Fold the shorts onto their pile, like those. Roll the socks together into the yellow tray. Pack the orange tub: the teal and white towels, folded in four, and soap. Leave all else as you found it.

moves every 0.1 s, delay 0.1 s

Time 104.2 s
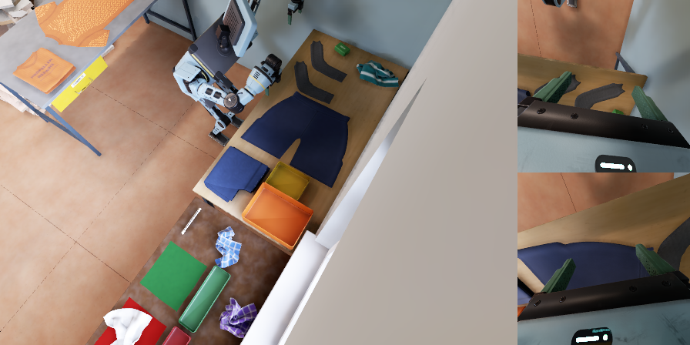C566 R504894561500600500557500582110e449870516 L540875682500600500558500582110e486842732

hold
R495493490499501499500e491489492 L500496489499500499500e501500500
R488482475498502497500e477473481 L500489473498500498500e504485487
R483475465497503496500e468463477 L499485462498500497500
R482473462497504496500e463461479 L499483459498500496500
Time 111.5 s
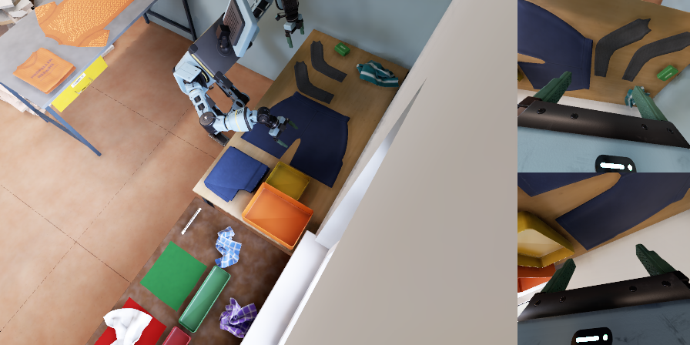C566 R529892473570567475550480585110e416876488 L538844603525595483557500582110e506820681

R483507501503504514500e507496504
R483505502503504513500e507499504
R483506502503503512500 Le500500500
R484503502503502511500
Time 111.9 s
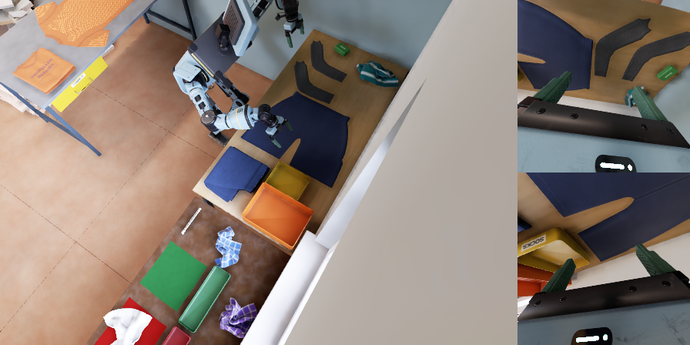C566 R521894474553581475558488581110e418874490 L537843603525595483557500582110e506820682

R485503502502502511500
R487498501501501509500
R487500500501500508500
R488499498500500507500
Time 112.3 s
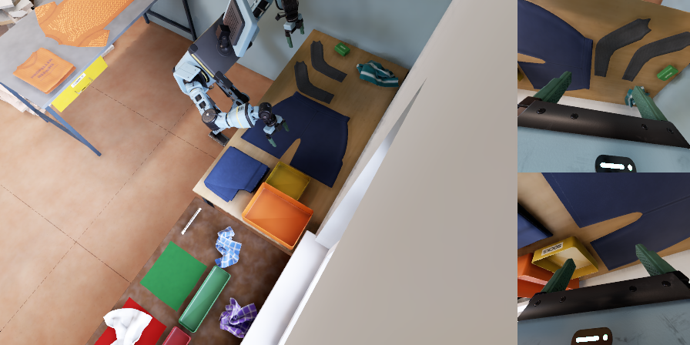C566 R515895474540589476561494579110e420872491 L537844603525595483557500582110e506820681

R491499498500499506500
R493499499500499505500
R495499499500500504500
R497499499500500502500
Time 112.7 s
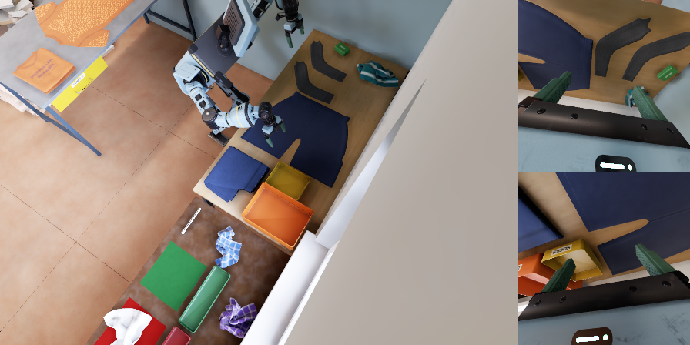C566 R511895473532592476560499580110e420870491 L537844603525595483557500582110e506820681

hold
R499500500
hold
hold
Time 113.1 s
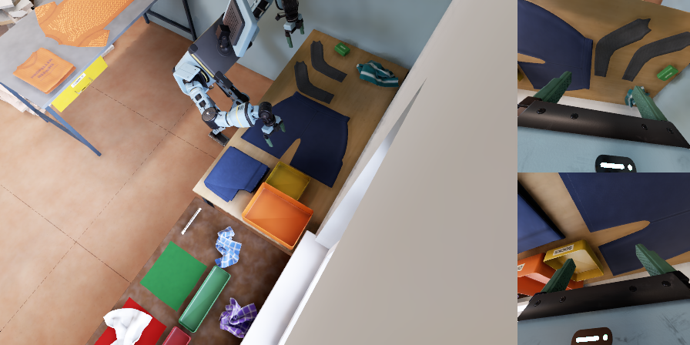C566 R510895473531592476560500580110e420870492 L537844603525595483557500582110e506820681

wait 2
L501499502499500500500
L501497505498499500500
L502495508497497500500
L503494510496496501500e496499511
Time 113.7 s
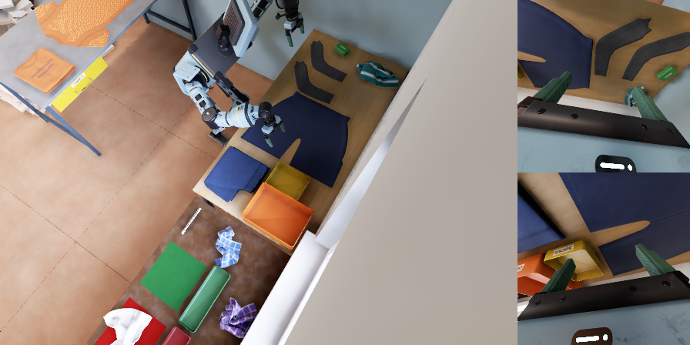C566 R510895473531592476560500580110e420870492 L538843604525595481556501583110e506821683

L504493512495496501500e494499515
L504492515494496500500e494501518
L504491517492495500500e494503521
L504490519491494501500e493504523
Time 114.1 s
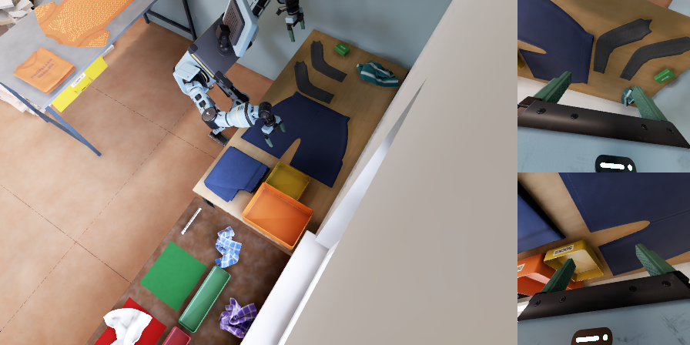C566 R510895473531592476560500580110e420870492 L540840610525593475551509586110e504821689

L504490522490493501500e492505525
L504489523489493501500e491507528
L503489524488493502500e491509529
L502490526487493503500e491512530
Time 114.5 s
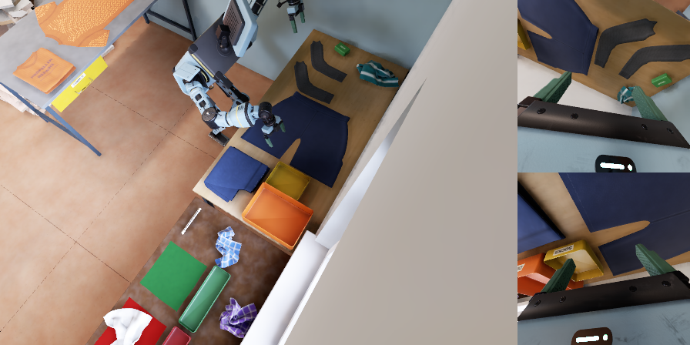C566 R510895473531592476560500580110e420870492 L541835620527589463541524588110e500823700

L503491526485493503500e491515532
L502492526484493504500e491518532
L501493526483494505500e492521531
L499494524482495505500e494525530
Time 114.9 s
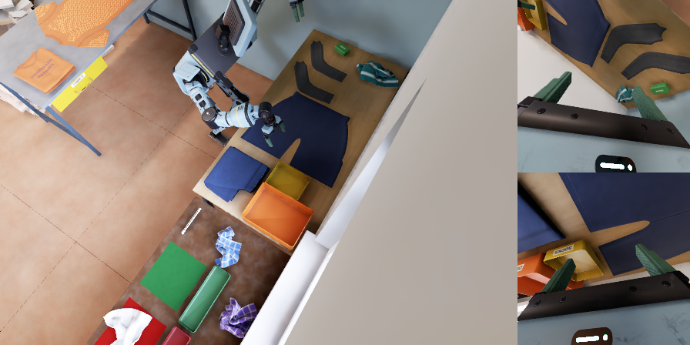C566 R510895473531592476560500580110e420870492 L542831631527580446530547583110e496830714

L499495522482496506500e495528529
L498496520481497507500e497530527
L497497517480498508500e499533525
L495497513479499508500e502536521
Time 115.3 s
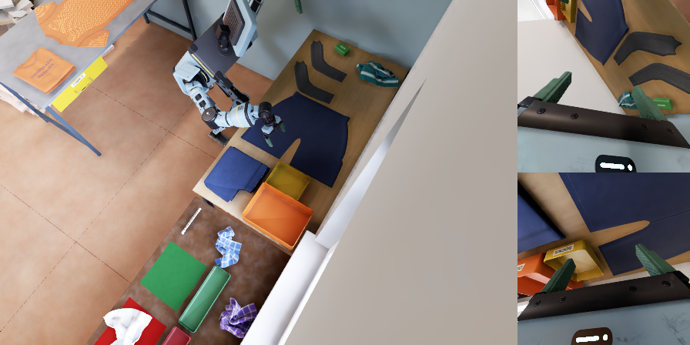C566 R510894473531592476560500580110e420870492 L542829641523563426519572567110e494842727

L494497510479501509500e504537517
L494498506480503510500e507538513
L495499503481504509500e512539508
L501504503483505509500e514540504
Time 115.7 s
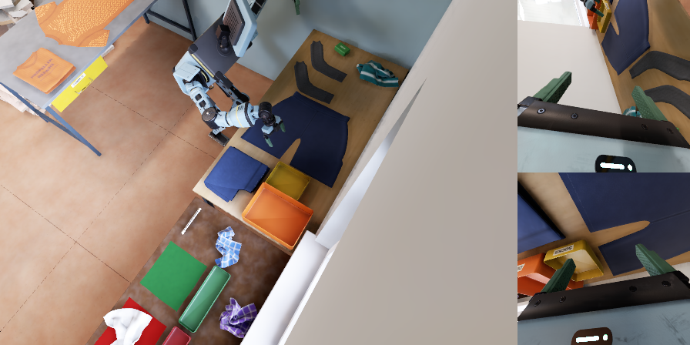C566 R510895473531592476560500580110e420870492 L539828644514540409508591541110e496859735

L513514503487505509500e519541498
L527527500493503507500e525541491
L537540495499502505500e527538484
L539548488503503504500e529534480
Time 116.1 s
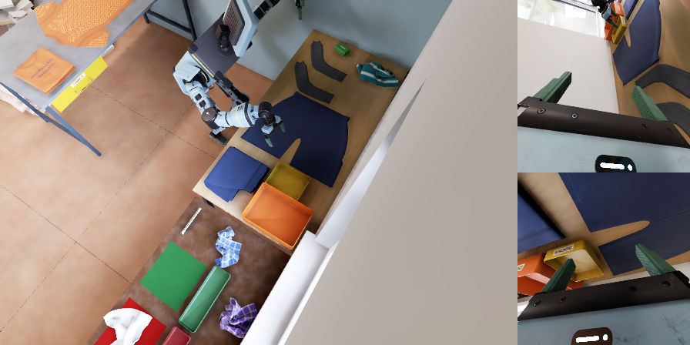C566 R510895473531592476560500580110e420870492 L547836645504525403499597525110e505877734

L535550480506504503500
L529550471508506502500
L522549463510507502500e529520466
L516546458511508500500e526511466
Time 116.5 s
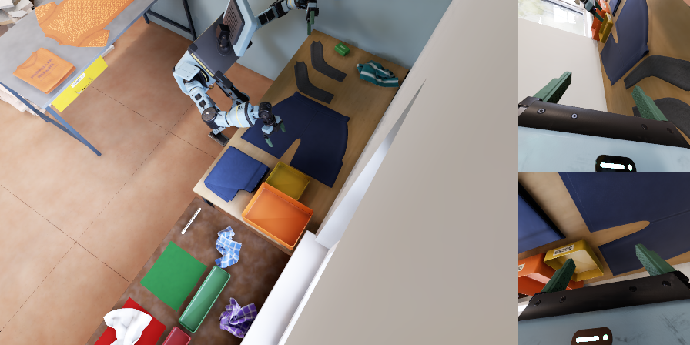C566 R510895473531592476560500580110e420870492 L561858634495534406498594534110e518890723

L510542455512508498500e525507463
L505539453514509497500e524503460
L501536453515510496500e521498460
L498532454515510494500e519496458
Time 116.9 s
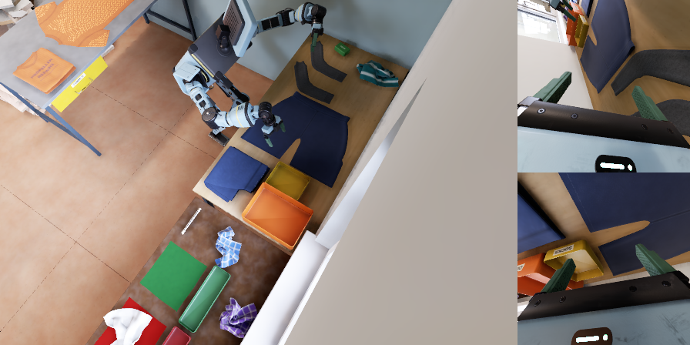C566 R510895473531592476560500580110e420870492 L565876614484552416507585552110e529894706

L495529456515510493500e516492459
L492525459516509492500e513488461
L492521463516509490500e510487462
L492518467516509489500e508483463
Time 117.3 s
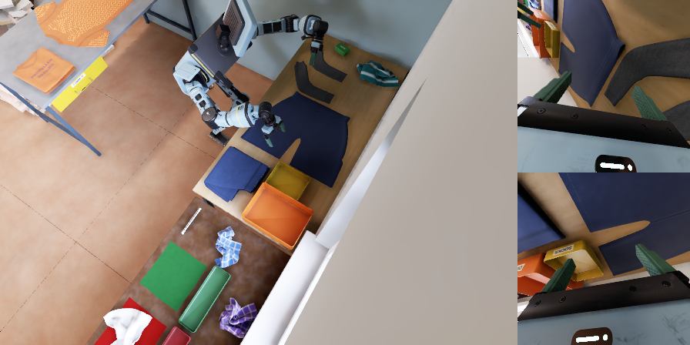C566 R510895473531592476560500580110e420870492 L562888595480572434525569568110e536891687

L493515471516508489500e505482465
L494512475515507489500e503482467
L495509479514506489500e501482470
L496507482514505488500e499483473
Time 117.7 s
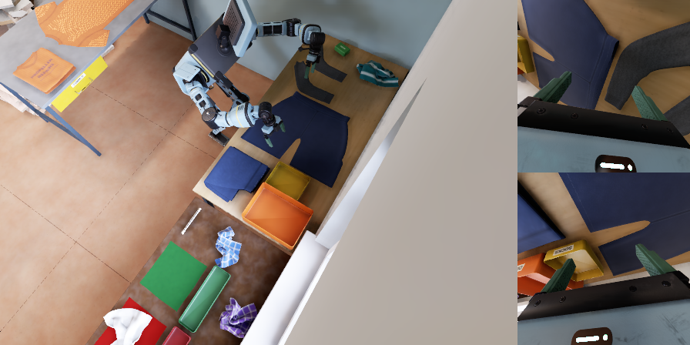C566 R510895473531592476560500580110e420870492 L559895582487588455544546577110e539883671

L497504485513505488500e498484474
L498502488512504489500e497485477
L500500490510503490500e496484482
L501499492509503491500e496484483
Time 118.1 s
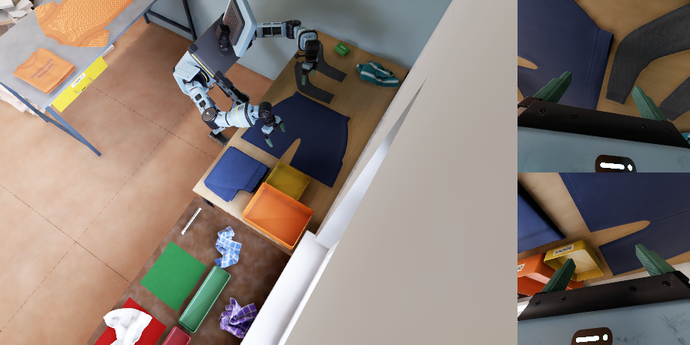C566 R510895473531592476560500580110e420870492 L558896576501596473555522580110e538876660

L500498494508502492500e496487486
L500498495507501493500e497490488
L501497496506501494500
L501499498504501496500
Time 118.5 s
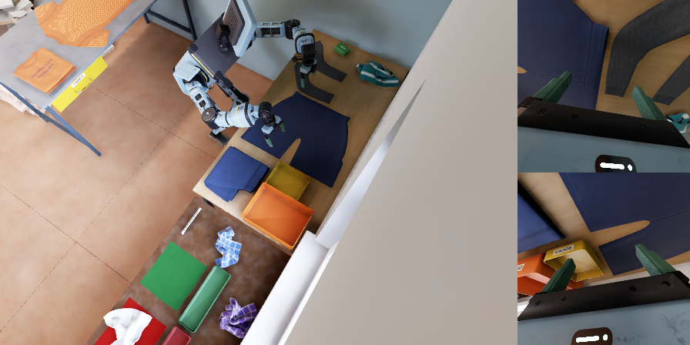C566 R510895473531592476560500580110e420870492 L558896574512598485559505580110e536870653

L500498498502501497500
R500500500 L500499500502500498500
L500499500501500499500
hold
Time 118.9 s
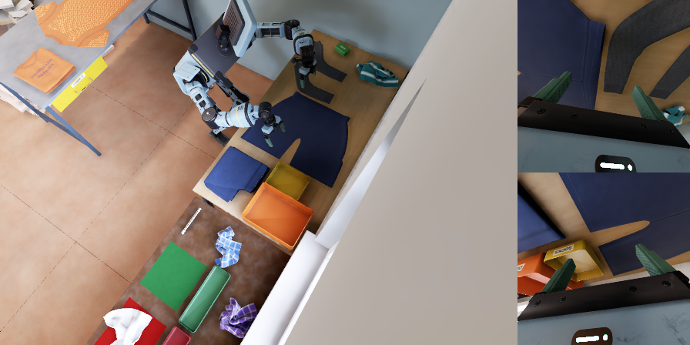C566 R510895473531592476560500580110e420870492 L558895573516598488560500580110e535868650

hold
B501500500
B507498501
B518495503
B530491505
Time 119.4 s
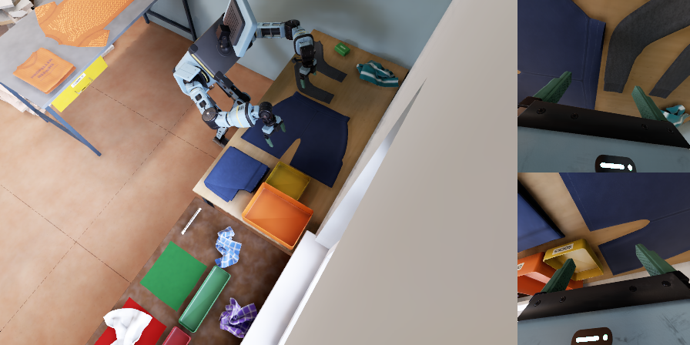C566 R512894472531592476560500580110e421870491 L559894572516598488560500580110e536868650

B540488507
B548486508
B555485509
L501501499 B559483509
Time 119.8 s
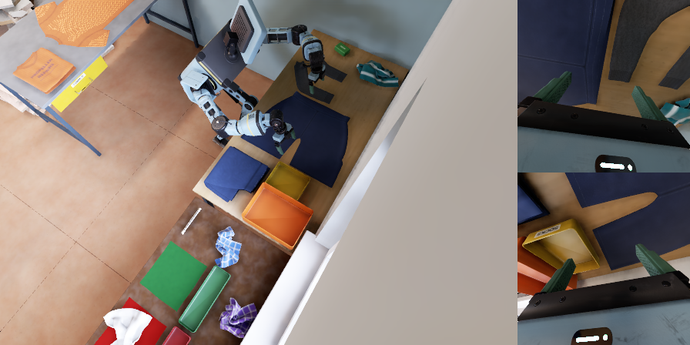C566 R527894459532592477558500581110e435870478 L573895560516598488558500581110e546868639

B561483510
B560483510
B556484509
B551485508
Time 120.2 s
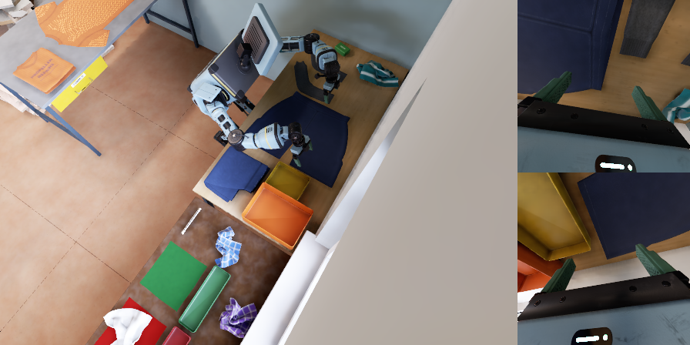C566 R551895441532592478556500583110e457870457 L593895544517598489556500583110e563868622

B543488507
B533490506
B523493504
B511497502
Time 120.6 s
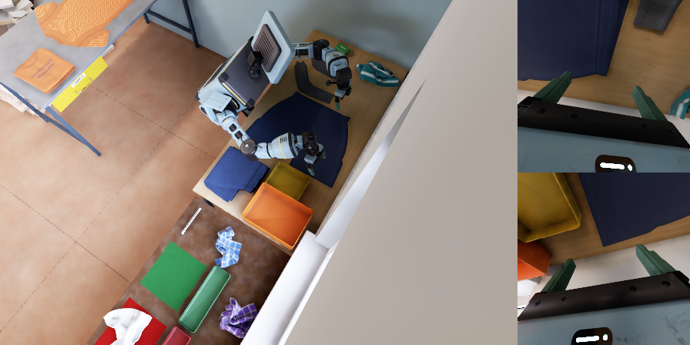C566 R566895430533592479554500584110e474870443 L607895533517598490554500584110e576868610

hold
hold
hold
hold
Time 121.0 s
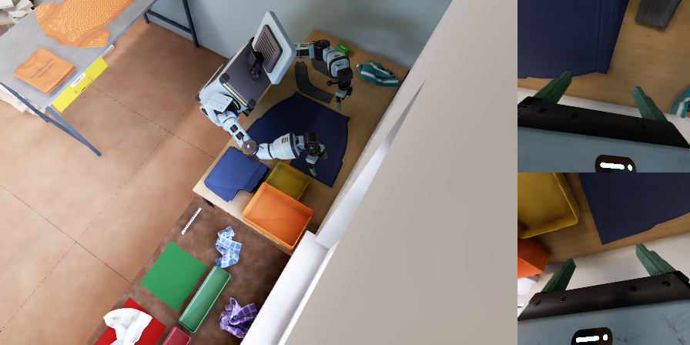C566 R567894430533592479554500584110e476870441 L607895533517598489554500584110e578868608

hold
hold
R501501500500500500487 L500501500500500500487
R508509497 L504509496499500498500
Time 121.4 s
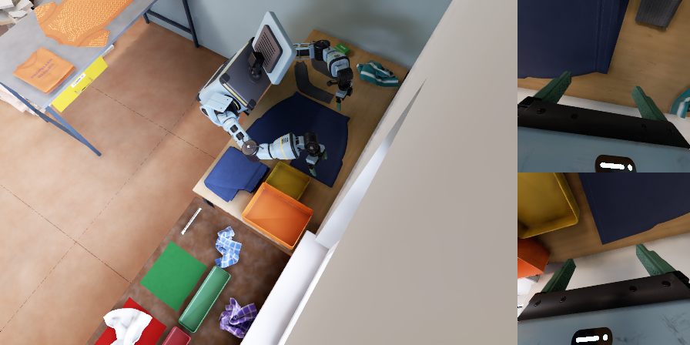C566 R567895430533592479554500584110e476870441 L608895533517598489554500584110e578868608

R516518494499500499480 L508518492497500495480
R520523492 L509522491496500494500
R521522492499500499487 L509522491496500494487
R520521493499500498500 L509521491497500495500
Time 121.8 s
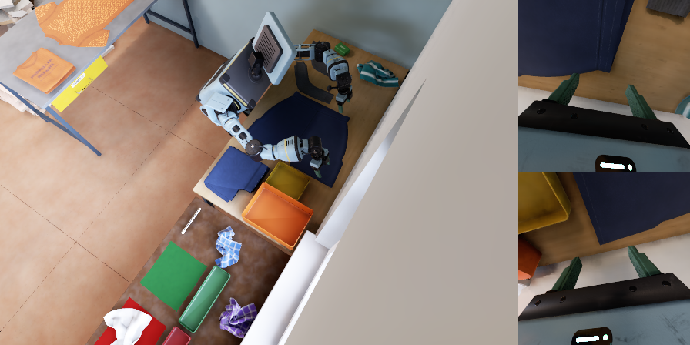C566 R574903427534592478554500584078e480873443 L611903529524596485554500584078e579872609

R519521493499500498487 L509522490497500495487
R519522492 L508522490496500494500
R520521493499499499488 L508521491496500494488
R520521493499499498500 L509521491497500494500
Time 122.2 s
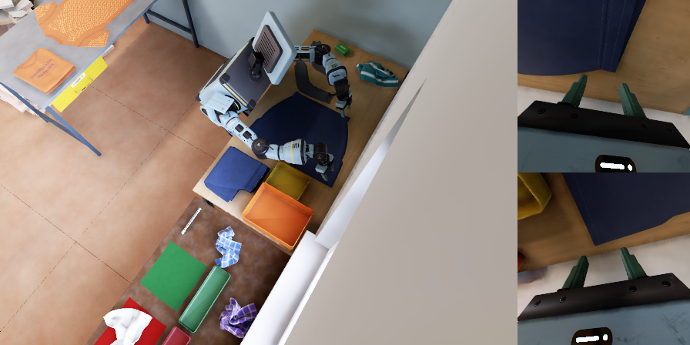C566 R583912423535591478554500584052e488877448 L614912525531593480554500584052e580878609

R518521493499500498500 L508521491497500495500e500509502
R511520495 L505520495498500497500
R504518499 L502518499
R500518500 L500518500
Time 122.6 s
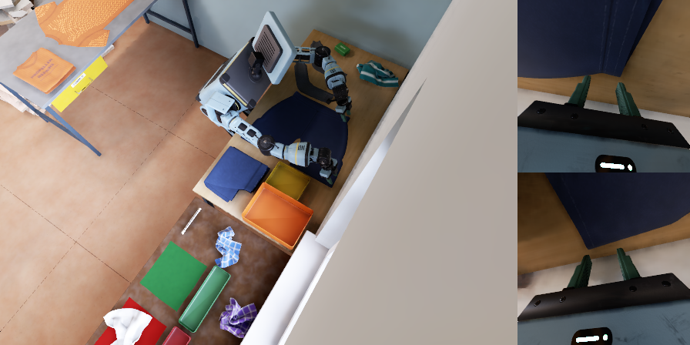C566 R589921421537590477554500584047e495881455 L617921522537590477553500585047e580882609

R500517500 L500516500
R500510499 L500511500
hold
hold
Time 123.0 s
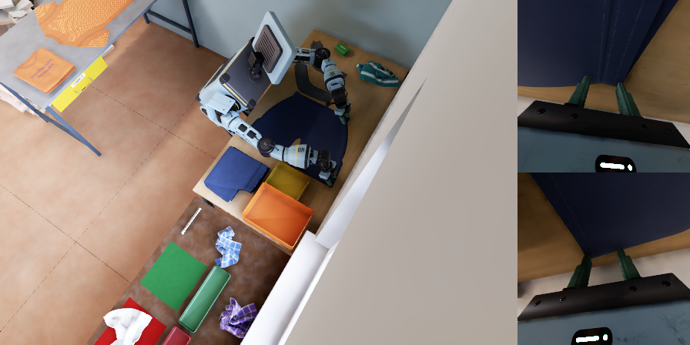C566 R589927421537590477553500584047e494885454 L617927522537590477553500585047e580886610

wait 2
R500502501 L499502499
R500504501 L499504499
R500505500 L498505498500501500500
R500504500 L499504498
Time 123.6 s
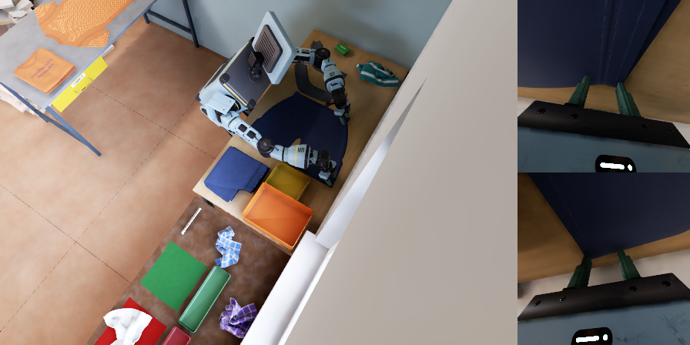C566 R589928421537590477553500585047e494885454 L617928522537590477553500585047e580886609

R500503500 L499503499
hold
L500500500500500500497
L500500500500500500490
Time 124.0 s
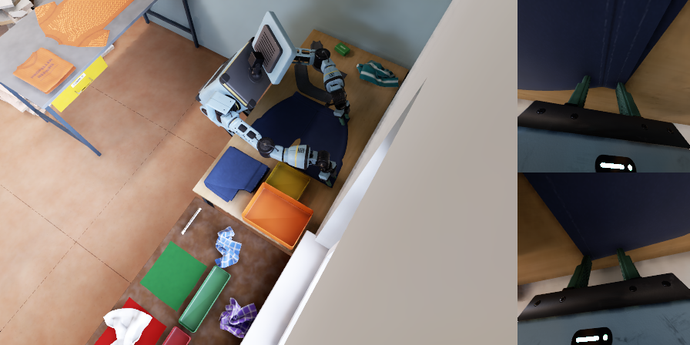C566 R589929421537590477554500584047e494886454 L616929521537590477554500584047e580887609

hold
L500500500499500500509
hold
L500500500500500500500
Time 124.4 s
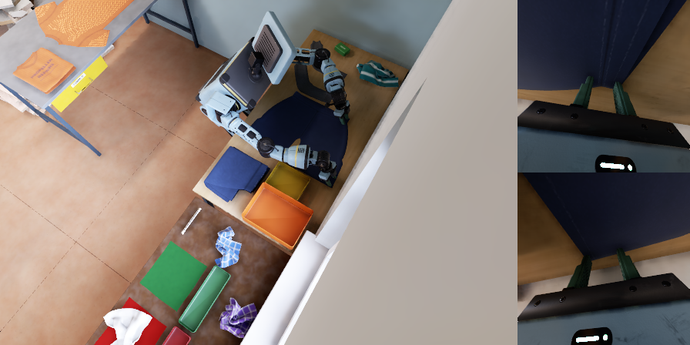C566 R589929421537590477553500584047e494886454 L617929521537590476554500584039e580887610

hold
hold
R500501500 L500502500
R500502500 L500503500
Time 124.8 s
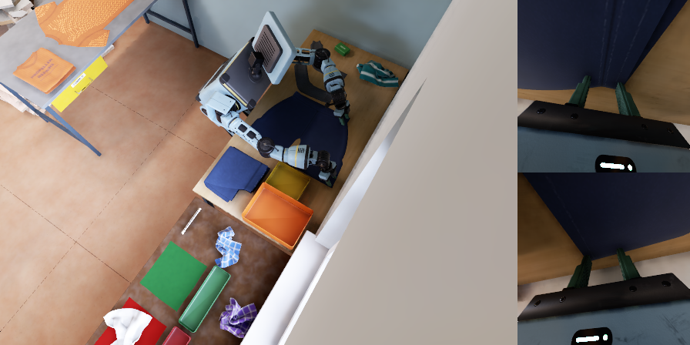C566 R589929421537590477553500585047e494886454 L617929521537590476554500584046e580887610

R500503500 L500504500
R500503500 L500504500
R500504500500500501500 L500504500
hold
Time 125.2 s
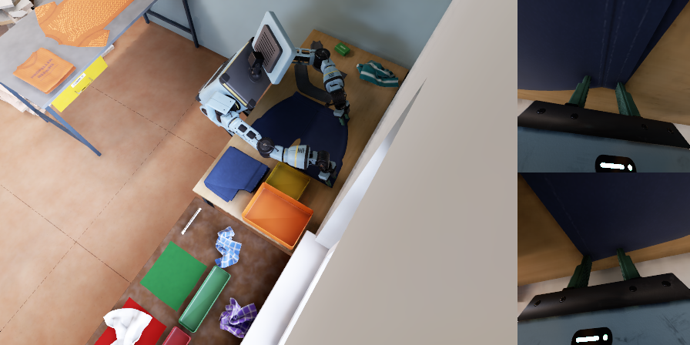C566 R589930421537590477553500585047e494886454 L616929521537590476554500584046e580887610

hold
R500504500 L500505500
hold
L500504500
hold
R500505500500500500494 L500505500500500501495
hold
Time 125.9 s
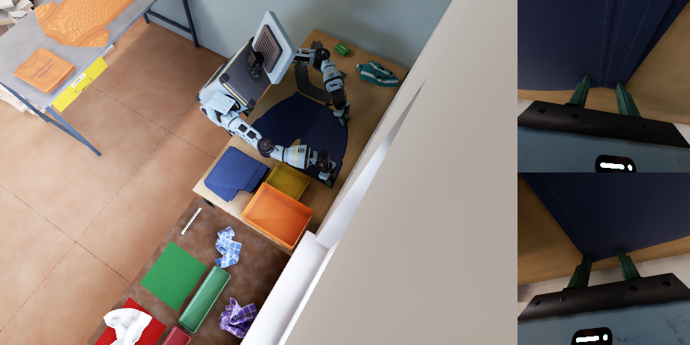C566 R589930421537590476553500585046e495886454 L616929521537590476554500584046e580887610

R500504500 L500504500
hold
R500505500501500501496 L500505499500500501496
hold
